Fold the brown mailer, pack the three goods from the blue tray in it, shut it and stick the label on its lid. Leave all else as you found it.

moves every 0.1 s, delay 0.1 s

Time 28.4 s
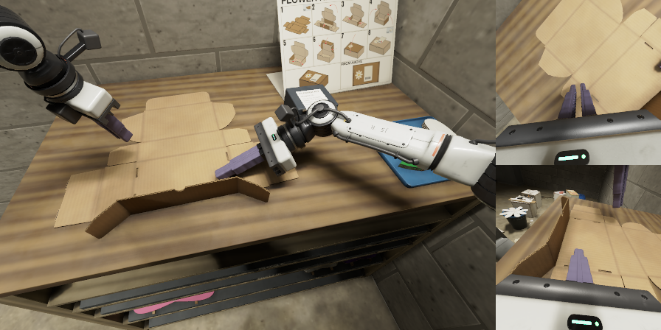C550 R478607333415548480476498597000e589562296 L421592353504593536593510464011e375519269 E497550

L476507527506483496500
L476506526506483496496
L476506526507483497500
L476506526507483497500
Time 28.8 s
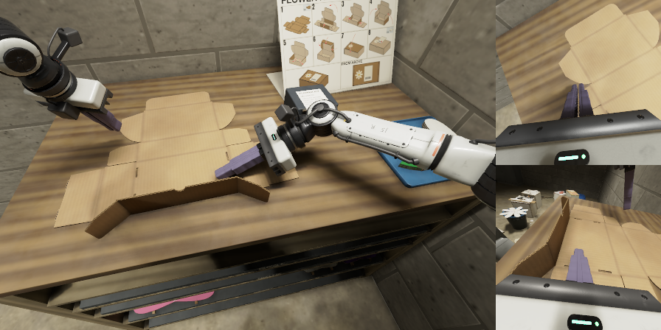C550 R478607333415548480476498597000e589562296 L410594364499589545599506490005e375522269 E497550

L477506526506483496500e504503506
L477506526506483496495e506501508
L476506526506483497500
L477507524505485497500
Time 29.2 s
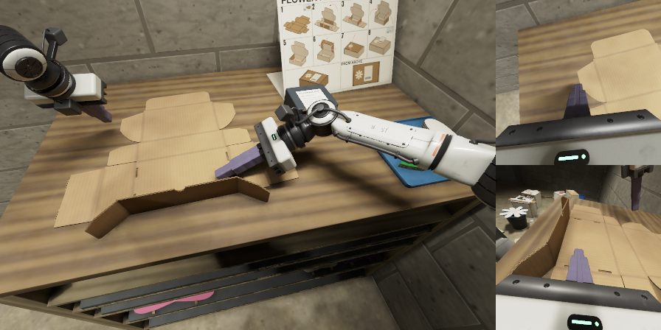C550 R478607333415548480476498597000e589562296 L399596375491585552598500517000e376523272 E497550

L486505515503491498500
hold
hold
L500502501500500500500
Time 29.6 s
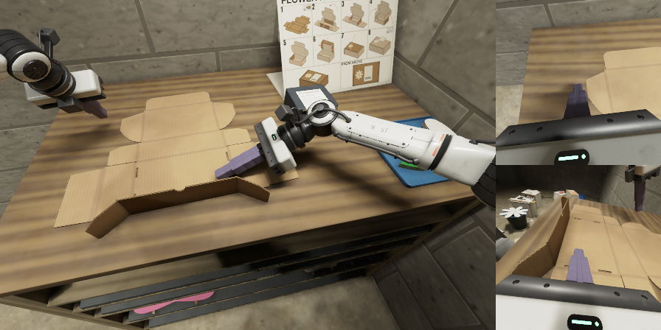C550 R478607333415548480476498597000e589562296 L395597379486583554596497528000e378525275 E497550

hold
L500504502
L501513502
L502522502
L502524503
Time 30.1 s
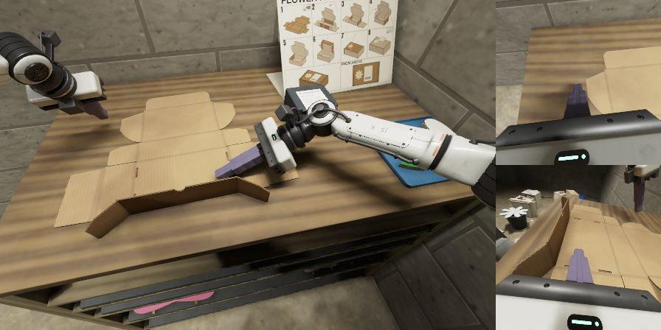C550 R478607333415548480476498597000e589562296 L395599379487583554596497528000e378526275 E497550

L502521503
L501516502
L502511501
L504507502
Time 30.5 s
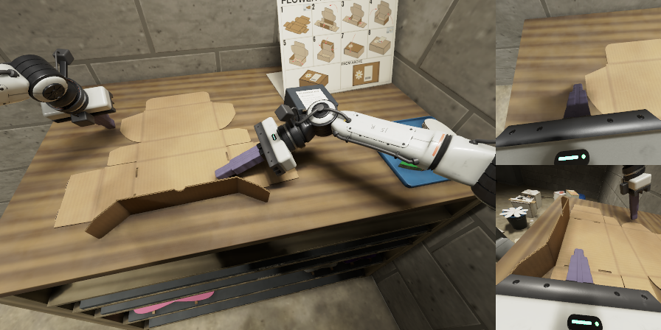C550 R478607333415548480476498597000e589562296 L396607380486583554596497528000e379529277 E497550

L507504503
L508502504
L508501504500500499500
L506497503502501492500
